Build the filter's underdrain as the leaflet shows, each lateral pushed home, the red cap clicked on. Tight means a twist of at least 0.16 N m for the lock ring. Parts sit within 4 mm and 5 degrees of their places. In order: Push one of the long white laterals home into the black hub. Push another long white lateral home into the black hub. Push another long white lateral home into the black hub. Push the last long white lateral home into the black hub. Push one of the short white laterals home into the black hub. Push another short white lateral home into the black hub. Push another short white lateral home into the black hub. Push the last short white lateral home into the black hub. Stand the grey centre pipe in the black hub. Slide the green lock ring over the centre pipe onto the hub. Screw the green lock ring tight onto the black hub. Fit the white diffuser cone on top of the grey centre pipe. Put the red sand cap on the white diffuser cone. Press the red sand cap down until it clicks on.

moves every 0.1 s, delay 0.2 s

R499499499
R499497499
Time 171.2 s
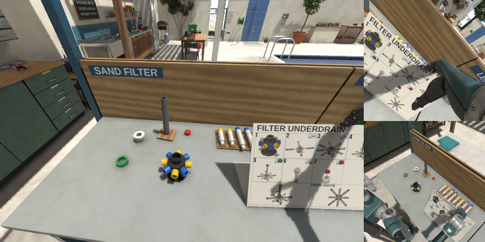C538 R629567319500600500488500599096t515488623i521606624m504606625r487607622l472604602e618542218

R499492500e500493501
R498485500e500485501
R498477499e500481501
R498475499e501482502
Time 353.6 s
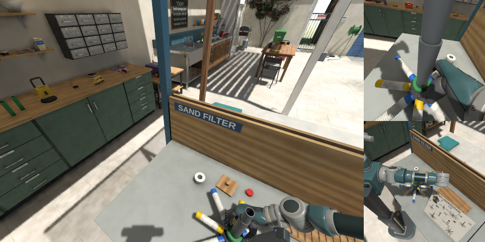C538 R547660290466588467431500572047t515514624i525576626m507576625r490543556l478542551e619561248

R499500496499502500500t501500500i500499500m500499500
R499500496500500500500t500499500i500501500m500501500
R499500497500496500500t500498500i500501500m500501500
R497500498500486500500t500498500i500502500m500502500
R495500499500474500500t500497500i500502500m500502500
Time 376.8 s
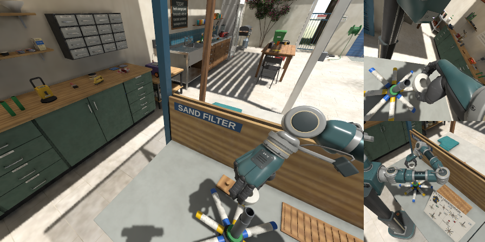C538 R543596296500600500410500457051t515513624i524579625m506579625r490543556l478542551e618555252

R506511484500499499500
R504510489
R501509494
R500508497
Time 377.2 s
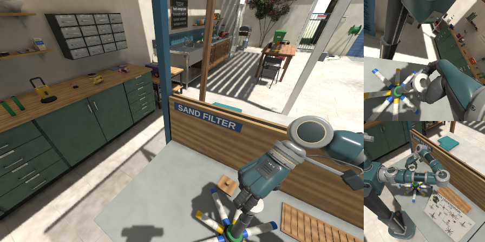C538 R545600291500600500410500457051t515513624i524579625m506579625r490543556l478542551e620556246

R499507498
hold
hold
hold
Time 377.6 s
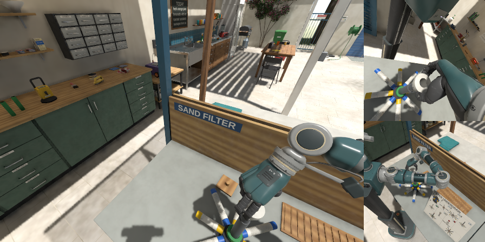C538 R546603289501600500410500457051t515513624i524579625m506579625r490543556l478542551e620556244

R499509499
R499519499
R499525499
R499524499
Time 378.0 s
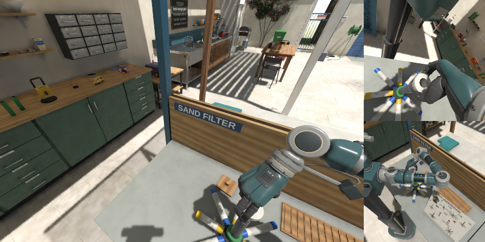C538 R546606289501600500410500457051t515513624i524579625m506579625r490543556l478542551e620556244

R499519499
R499513498
R499506499
hold
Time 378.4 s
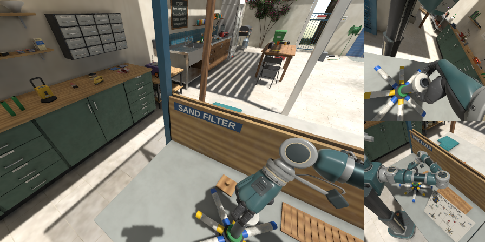C538 R546615289501600499410500456051t515513624i524579625m506579625r490543556l478542551e620556245

hold
R499500499t501512499i499494499m500495499
R499499499500501500500t500504500i500498500m500498500
Rt500499500i500501500m500501500
R499497499t500499500i500501500m500501500
